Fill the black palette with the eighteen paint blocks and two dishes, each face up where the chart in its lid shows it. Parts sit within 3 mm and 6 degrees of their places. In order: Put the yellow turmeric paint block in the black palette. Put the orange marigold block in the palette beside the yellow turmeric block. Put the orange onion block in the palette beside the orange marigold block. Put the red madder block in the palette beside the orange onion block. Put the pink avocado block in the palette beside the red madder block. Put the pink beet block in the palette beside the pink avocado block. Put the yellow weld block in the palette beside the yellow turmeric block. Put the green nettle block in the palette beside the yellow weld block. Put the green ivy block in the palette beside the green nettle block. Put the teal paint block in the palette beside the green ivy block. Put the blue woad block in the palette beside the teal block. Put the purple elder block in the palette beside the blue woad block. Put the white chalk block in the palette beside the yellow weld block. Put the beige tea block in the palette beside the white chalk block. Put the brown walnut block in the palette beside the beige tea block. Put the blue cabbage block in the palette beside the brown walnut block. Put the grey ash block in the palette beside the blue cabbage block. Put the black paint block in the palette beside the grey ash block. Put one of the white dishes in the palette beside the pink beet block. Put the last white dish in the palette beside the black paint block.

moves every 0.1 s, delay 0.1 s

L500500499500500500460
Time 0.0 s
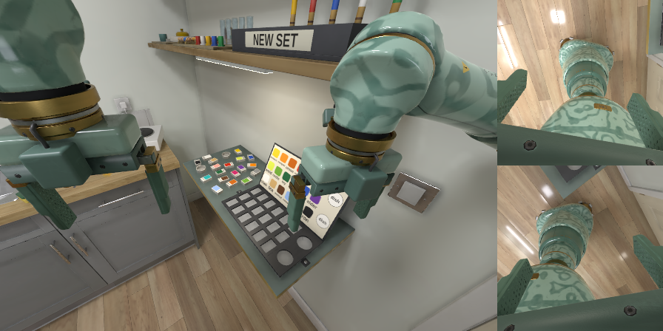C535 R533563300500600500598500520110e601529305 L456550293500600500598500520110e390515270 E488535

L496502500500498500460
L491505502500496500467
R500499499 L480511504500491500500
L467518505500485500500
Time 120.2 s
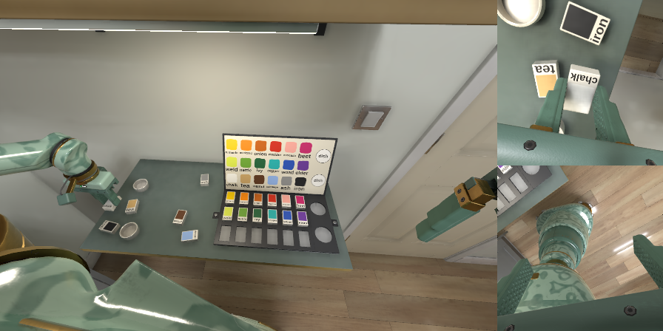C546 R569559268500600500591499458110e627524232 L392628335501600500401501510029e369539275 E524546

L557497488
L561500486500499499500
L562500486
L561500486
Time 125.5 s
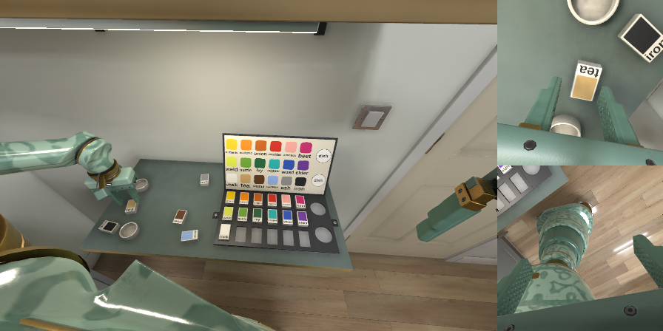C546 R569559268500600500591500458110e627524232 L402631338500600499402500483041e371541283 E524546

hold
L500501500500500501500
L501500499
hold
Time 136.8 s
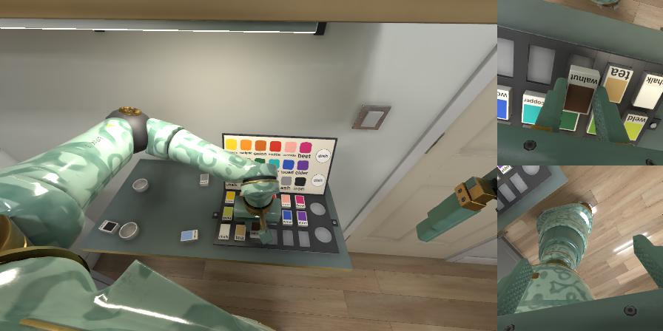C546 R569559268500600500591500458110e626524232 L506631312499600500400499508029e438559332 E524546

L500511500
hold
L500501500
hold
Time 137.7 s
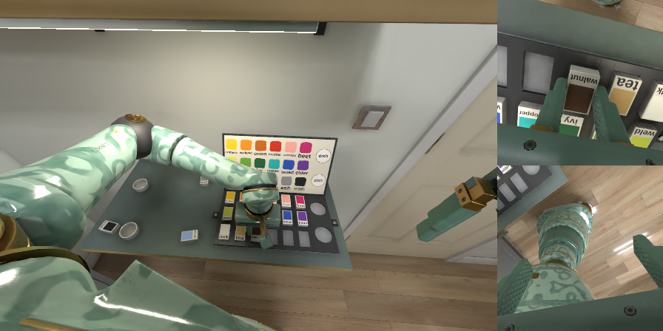C546 R569559268500600500591500458110e627524232 L506636312499600500400499508029e439562331 E524546

L500505500
L500504500
hold
L500501500e500497501
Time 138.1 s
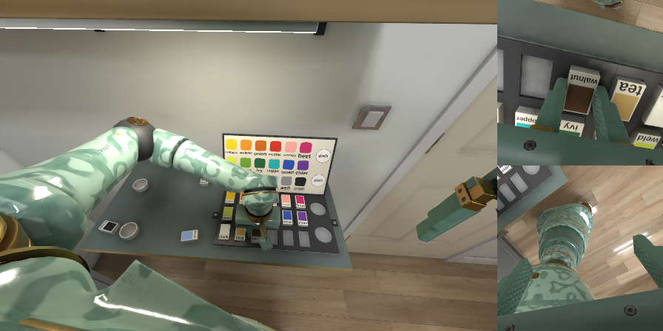C546 R569559268500600500591500458110e627524232 L506638312499600500400499508029e440564331 E524546

hold
hold
L499500500500500500510
L499500500500500500507
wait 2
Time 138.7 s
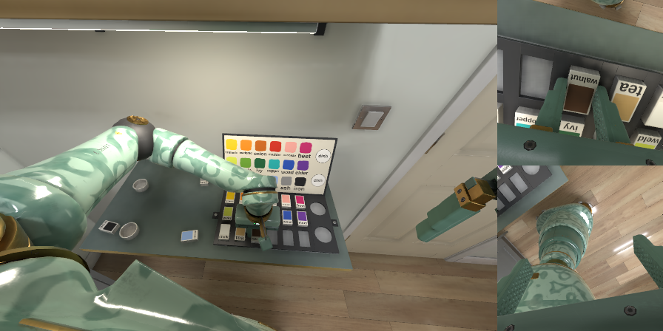C546 R569559268500600500591500458110e626524232 L506638312500600500400500508029e440563331 E524546

hold
hold
L500499500
L500493499
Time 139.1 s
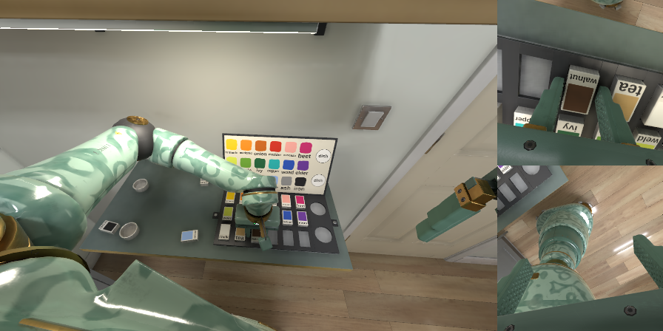C546 R569559268500600500591500458110e627524232 L506638312499600500400499508036e440563331 E524546

L499485499500501500500
L492478500500507500500
L483474500500515500505
L469480500500526500500
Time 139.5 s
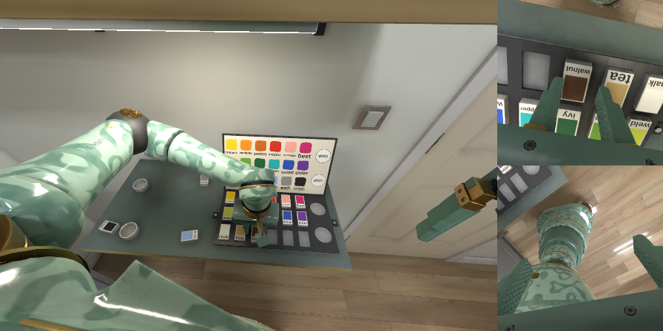C546 R569559268500600500591500458110e626524232 L504631312499600500401499515036e438559332 E524546

L456489499500535500500
L445496499500540500500
L440498499499542500500
L438500498499543500500
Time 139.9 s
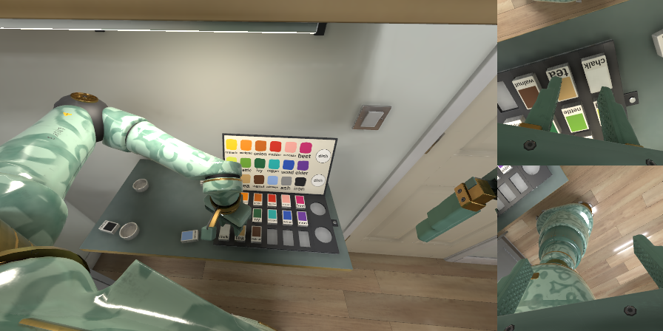C546 R569559268500600500591500458110e627525232 L484627312500600501422499562041e421550330 E524546

L440502498500542500500
L449508499500539500500
L460512499500534500500
L475512500500523500500
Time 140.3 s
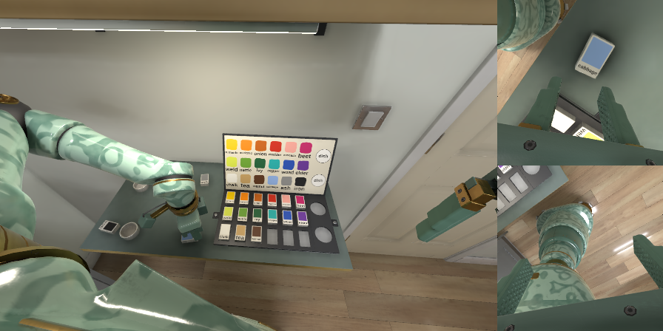C546 R569559268500600500591500458110e627525232 L461630312501600500470500595041e397545318 E524546

L487510500500512501500
L494506500500505501500
hold
hold
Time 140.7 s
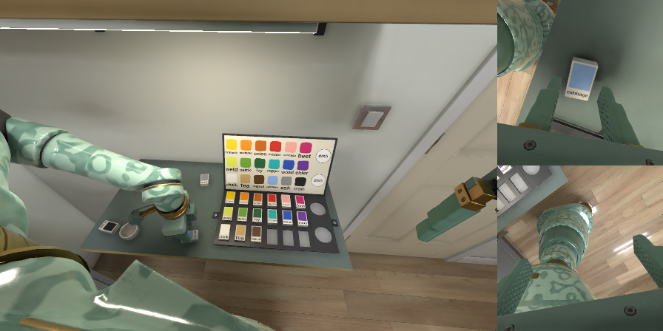C546 R569559268500600500591500458110e626525232 L455633312500600500486500599041e391545313 E524546

hold
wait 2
L501499500
hold
hold
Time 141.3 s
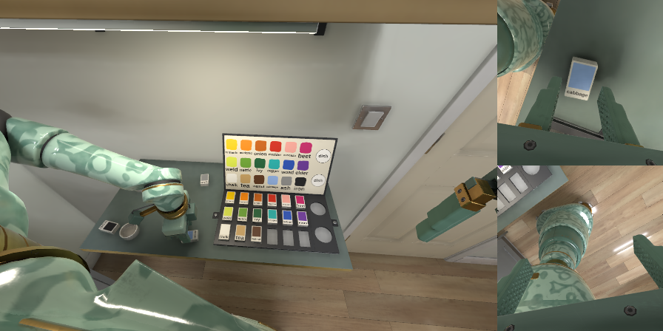C546 R569559268500600500591500458110e627524232 L456633312500600500486500599041e391545313 E524546

hold
L500506500
L500512500
L500514500
L500512499
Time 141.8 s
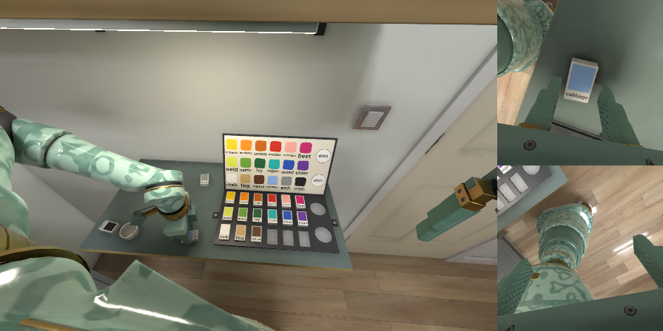C546 R569559268500600500591500458110e627524232 L456635312500600500486500599041e392546314 E524546

L500508499
L500504500
hold
L500500500
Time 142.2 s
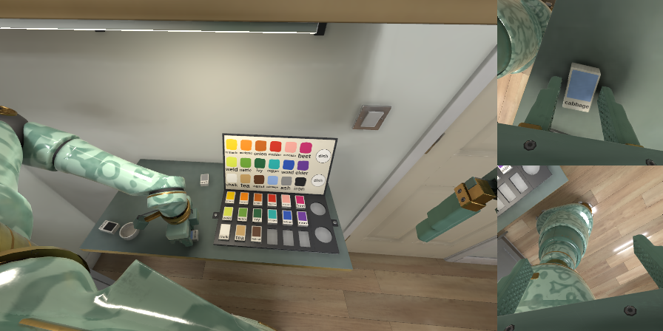C546 R569559268500600500591500458110e627524232 L456639312500600500486500599041e394547315 E524546

L500500499500500500460
hold
hold
hold
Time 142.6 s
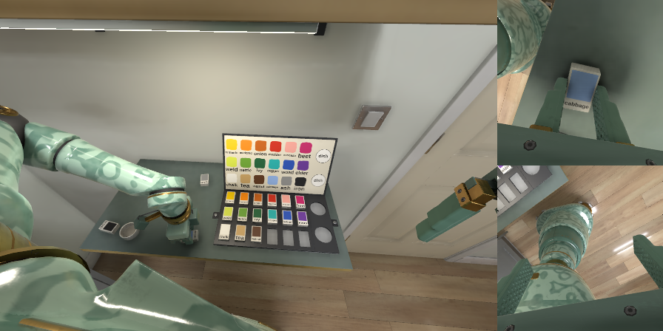C546 R569559268500600500591500458110e627524232 L456639312500600500486500599029e394548315 E524546

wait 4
L499500500
hold
hold
hold
L500493499
L501485499
L504476500500504500500
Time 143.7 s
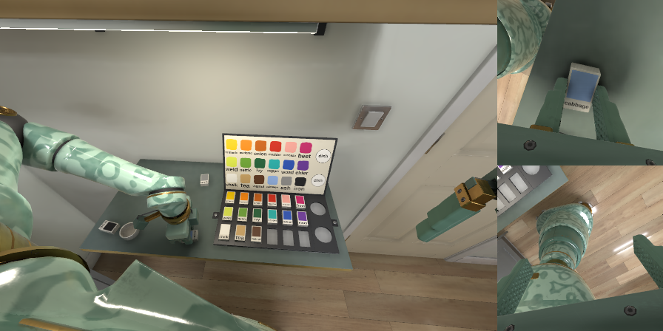C546 R569559268500600500591500458110e627524232 L456638312500600500486500599029e393547315 E524546

L511473500500511500500
L524478500500524500500
L539486500500536500500
L553493500500544500500
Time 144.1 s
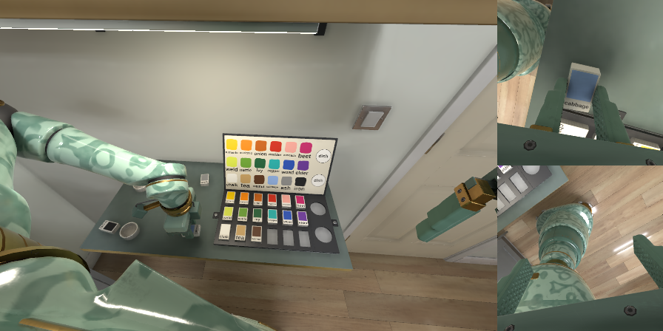C546 R569559268500600500591499458110e627524232 L461629312500600500504500600029e396543317 E524546

L563498500500549500500
L568500500500550499500
L568500499500550499500
L566500499500550499500
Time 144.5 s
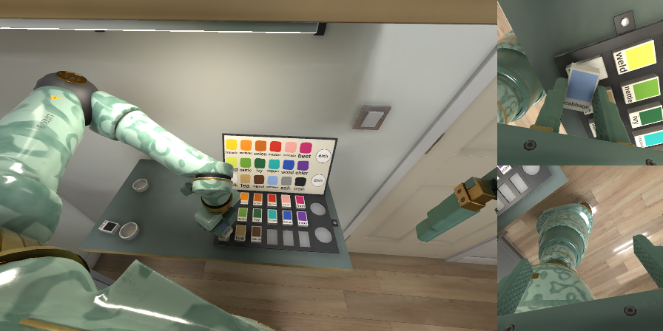C546 R569559268500600500591499458110e626524232 L486627312499600500567501574029e425541332 E524546

L563500500500550499500
L552502500500543499500
L539505500500535499500
L522512501500522499500
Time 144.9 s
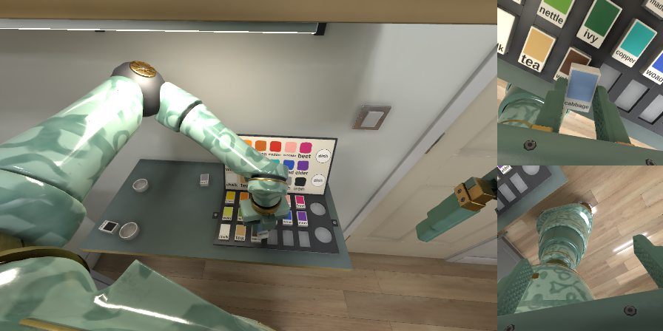C546 R569559268500600500591499458110e626524232 L512627311499600500599501514029e453538334 E524546

L509517501500510499500
L502516500500503499500
L500511500
L499505500
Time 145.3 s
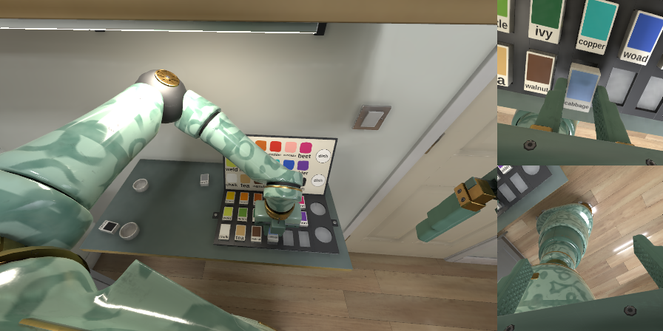C546 R569559268500600500591499458110e627524232 L518633311500600500600500493029e461541333 E524546

hold
hold
L500501499
L500503499
L500504499
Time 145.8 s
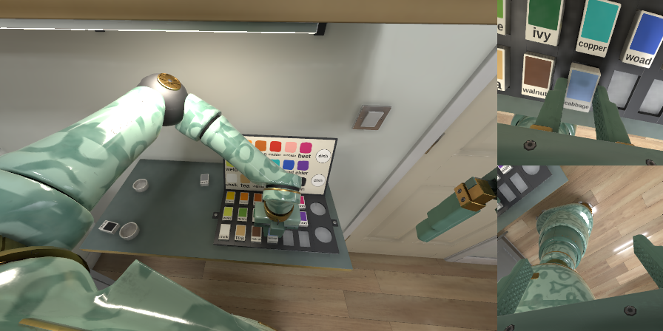C546 R569559268500600500591500458110e627524232 L518635311500600500600500493029e461543333 E524546

L500505499
L500505499
L499504500
hold
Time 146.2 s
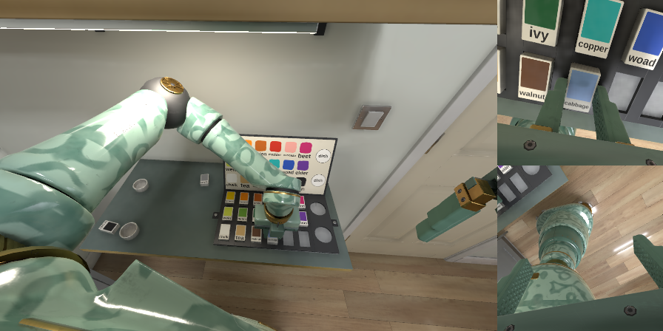C546 R569559268500600500591500458110e627524232 L518637311500600500600500493029e461544333 E524546

hold
L500501500500500500510
L500501500500500500507
hold
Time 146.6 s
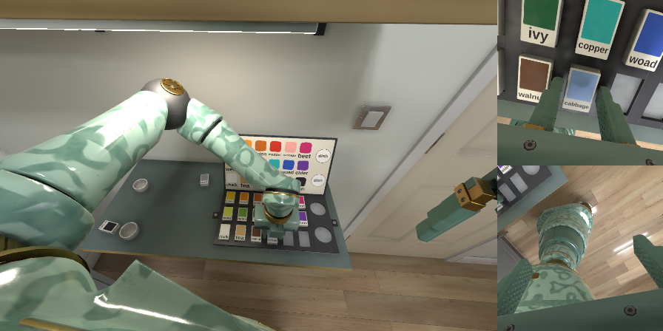C546 R569559268500600500591500458110e627524232 L518638311500600500600500493039e461544333 E524546

hold
L500498499
L499492499
L498485500
L492478502500499500500
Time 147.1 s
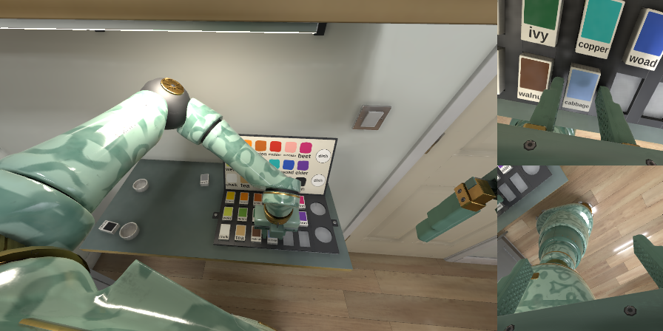C546 R569559268500600500591500458110e626524232 L518637311500600500600500493036e461544333 E524546

L482475505500498500505
L467481510500498500500
L455490517500497501500
L447496527500496501500
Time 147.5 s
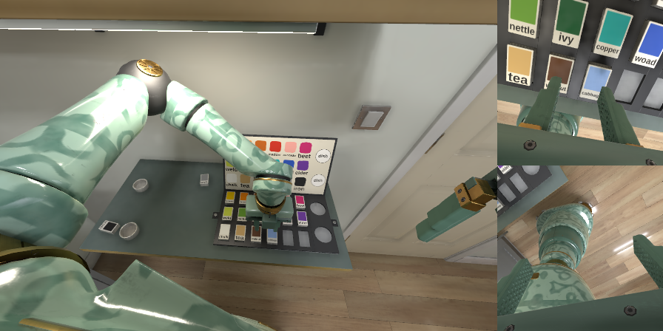C546 R569559268500600500591500458110e626525232 L511628313500600501600500495041e452537334 E524546

L445498535499496500500
L446500541499497500500e438501490
L450500546500497501500e442511486
L453500550501496501500e454511485
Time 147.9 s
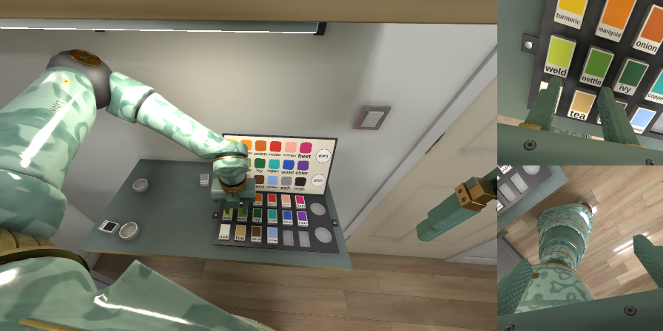C546 R569559268500600500591500458110e627524232 L489626327501600500600499500041e427534332 E524546

L455501553501496501500
L458502555501496501500e475507489
L463502555501496501500e485509493
L468507548500496501500
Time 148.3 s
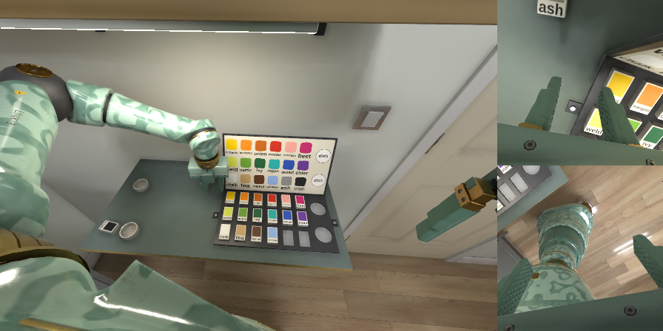C546 R569559268500600500591500458110e627524232 L470627349500600500600500506041e410537327 E524546

L475511538500497501500
L485511525
L493508514
hold
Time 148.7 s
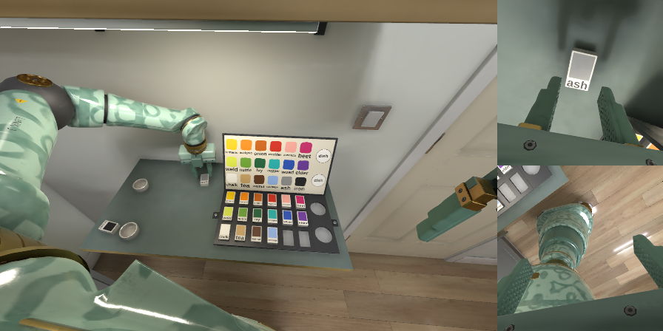C546 R569559268500600500591500458110e627524232 L459630366500600499599500510041e410541326 E524546

L500501501
hold
hold
L500506500501499500500
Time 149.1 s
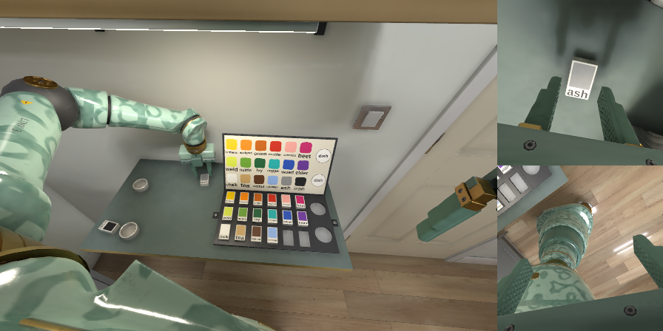C546 R569559268500600500591500458110e627524232 L459631367499600500600501510041e410542327 E524546

L500513499
L500515499
L500513499500499499500
L500509499
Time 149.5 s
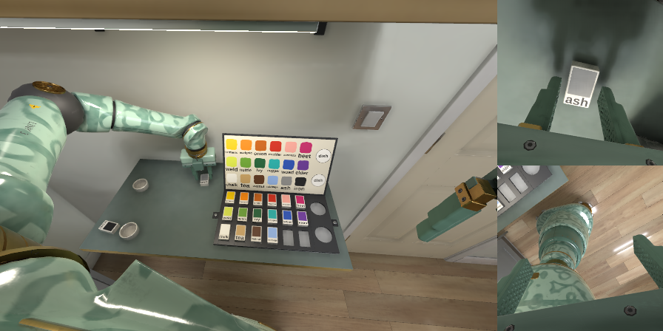C546 R569559268500600500591500458110e627524232 L459636367500600500599500511041e411544327 E524546

L500505500
hold
hold
L500499499500500500460
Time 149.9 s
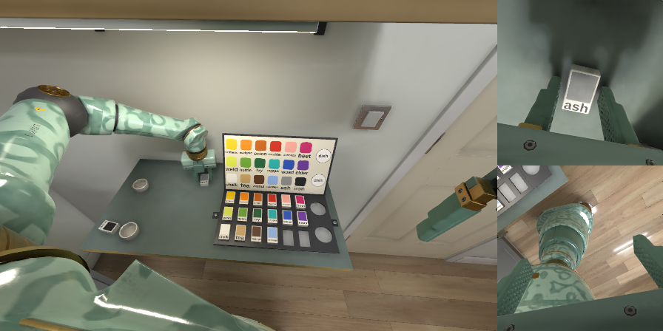C546 R569559268500600500591500458110e627524232 L459638367500600500599500512041e412545327 E524546

hold
hold
hold
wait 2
L500493500
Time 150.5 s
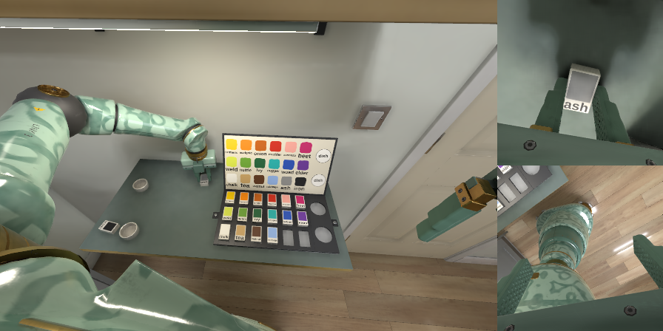C546 R569559268500600500591500458110e627524232 L459638367500600500599500512029e412545327 E524546

L500485499
L502477496500501500500
L504473491
L509478480500501500500
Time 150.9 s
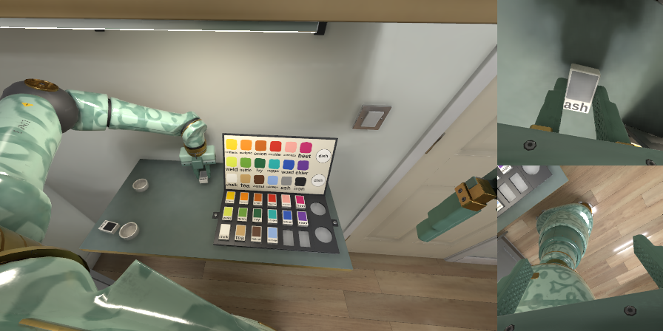C546 R569559268500600500591500458110e627524232 L459631366500600501599500511029e410543326 E524546

L515487468500502500500
L523494457500503500500
L530497452500503500500
L537499451500503500500
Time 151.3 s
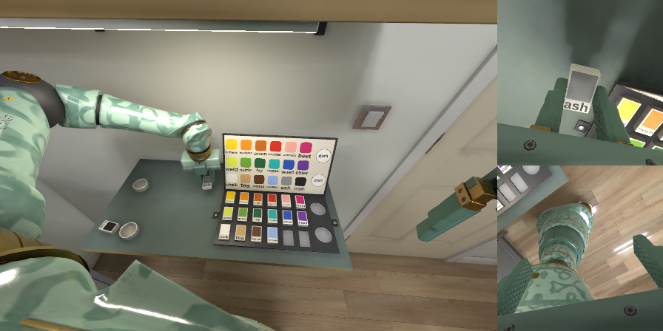C546 R569559268500600500591500458110e627524232 L467627351500600501600500508029e407539325 E524546

L541499454499503500500
L545500457499504499500
L547499461499504499500e542502515
L550499465500503499500
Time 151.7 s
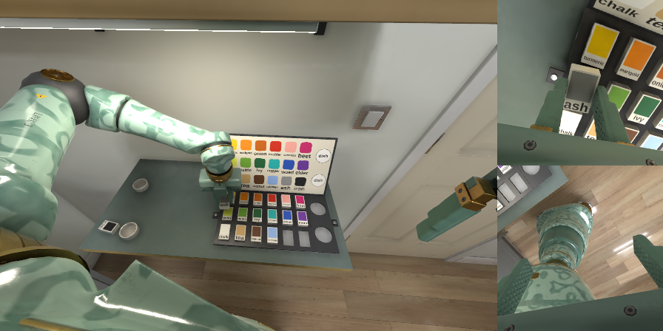C546 R569559268500600500591499458110e627524232 L484627332500600501600500503029e417540330 E524546

L553500468500503500500
L555500471500503500500
L556499474500503499500
L556499478500503499500
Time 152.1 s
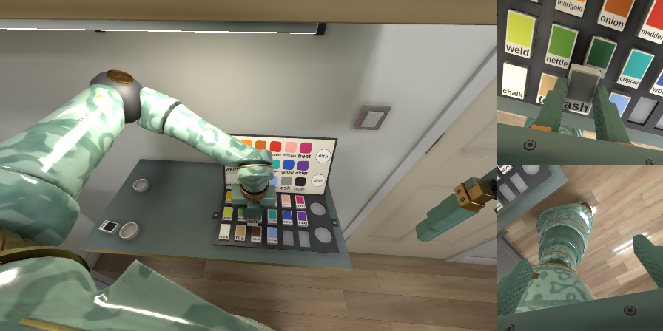C546 R569559268500600500591499458110e626524232 L507627319499600501600501499029e440542334 E524546

L552500481500503499500
L543502484500503499500
L533505489500503499500
L519512494
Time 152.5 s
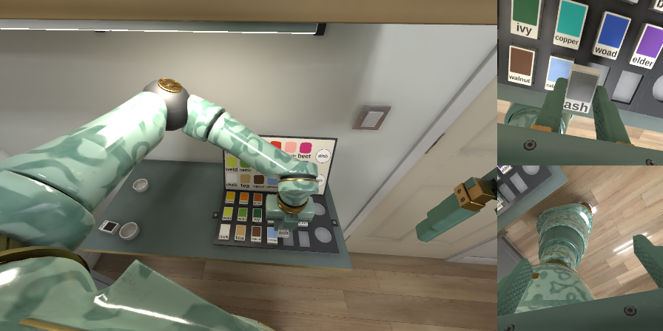C546 R569559268500600500591499458110e626524232 L527628311500600501600500494029e462545333 E524546

L508517498
L502516500
L500511500
L499505500
